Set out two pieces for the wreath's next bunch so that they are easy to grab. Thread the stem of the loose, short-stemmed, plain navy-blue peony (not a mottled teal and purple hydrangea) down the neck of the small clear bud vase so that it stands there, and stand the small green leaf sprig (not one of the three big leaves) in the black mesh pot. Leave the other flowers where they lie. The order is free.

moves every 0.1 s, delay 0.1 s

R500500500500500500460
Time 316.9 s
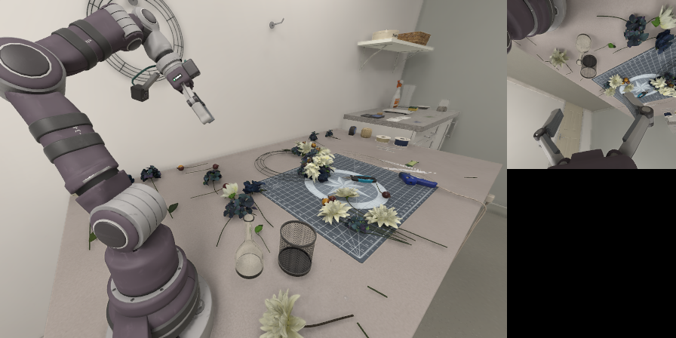C526 R482519349555583491487519597092e440498312

R501500500502501501460
R502501501504501502460
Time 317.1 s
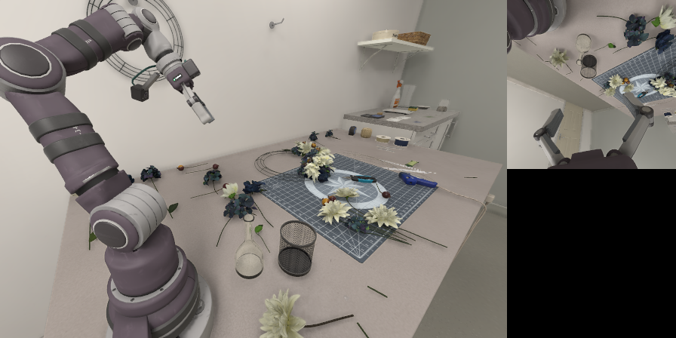C526 R482519349555583491487519597092e440498312

R504502502508503504460
R507504503513504507460
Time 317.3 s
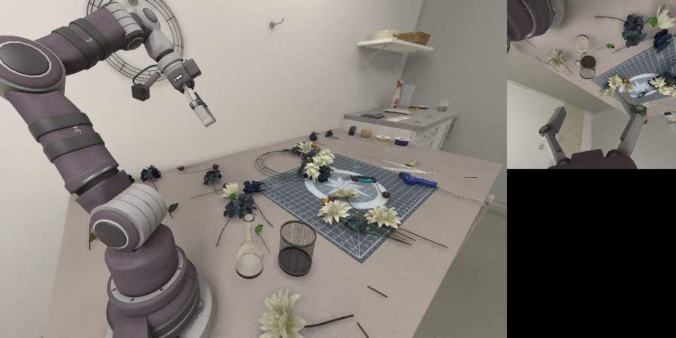C526 R482519349553584493488516598081e441498312

R509505503516506509460
R510506503518507511460
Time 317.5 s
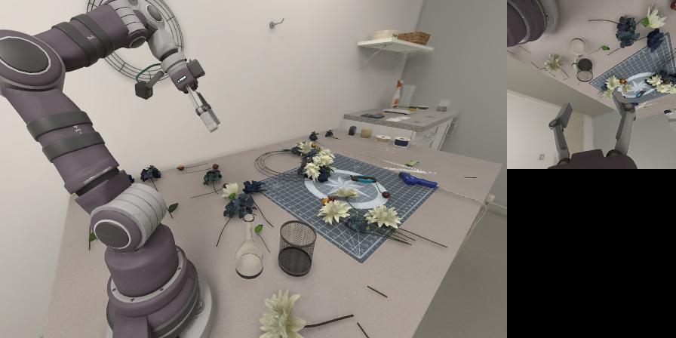C526 R483520350549587499490507599063e442497310

R511508504517509512461
R512510504515510513500
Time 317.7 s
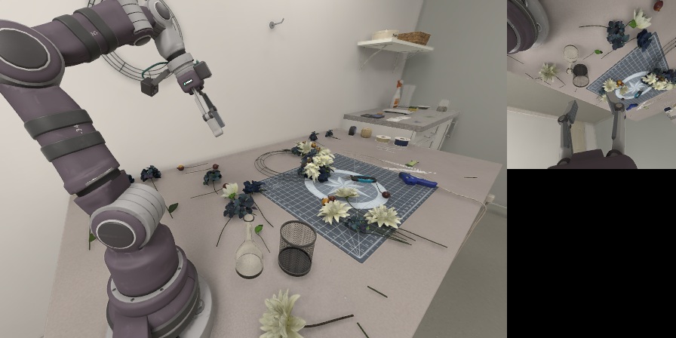C526 R485521350543590506495495600044e445496308

R513512505514510514500
R513513505512511514500
